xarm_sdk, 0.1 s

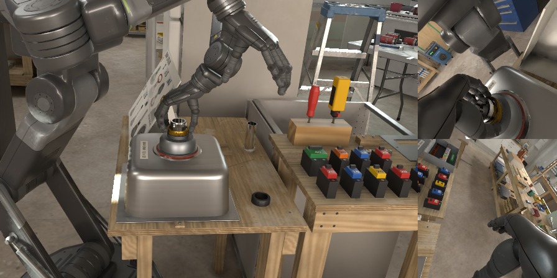R 529 -188 391, -1 0 -100, 100 0 -1, 96, tips 15 -12 123, 21 106 124, 4 106 125, -13 107 122, -28 104 102. L 314 -26 192, -1 -1 -100, 99 11 -1, 50, tips 16 -13 124, 22 -77 125, 4 -79 125, -13 -74 122, -28 -76 109. Base. Camera 675 -995 623, -25 88 -41, 95 30 7
right.set_servo_cartesian([529.2, -187.6, 390.9, -179.7, 0.0, 90.0])
right.set_gripper_position(850)
right.move_thumb(14.9, -12.0, 123.1)
right.move_index(21.1, 105.6, 124.2)
right.move_middle(3.9, 106.3, 125.3)
right.move_ring(-12.5, 106.7, 121.6)
right.move_little(-28.2, 104.4, 102.2)
left.set_servo_cartesian([313.5, -25.6, 191.8, -179.6, 0.3, 96.4])
left.set_gripper_position(443)
left.move_thumb(15.9, -12.9, 124.3)
left.move_index(21.5, -77.1, 125.3)
left.move_middle(3.7, -78.9, 125.3)
left.move_ring(-12.5, -73.8, 121.6)
left.move_little(-27.7, -76.2, 109.4)
base.move(0.0, 0.0, 0.0)

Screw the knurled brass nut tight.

right.set_servo_cartesian([529.0, -187.6, 391.2, -179.7, 0.0, 90.0])
left.set_servo_cartesian([315.4, -27.4, 191.8, -180.0, 0.5, 65.4])
left.set_gripper_position(311)
left.move_thumb(14.9, -25.9, 122.3)
left.move_index(20.5, -72.1, 124.3)
left.move_middle(4.7, -75.9, 124.3)
left.move_ring(-12.6, -73.6, 121.6)
left.move_little(-27.7, -76.0, 109.4)
base.move(-0.1, 0.0, 0.0)
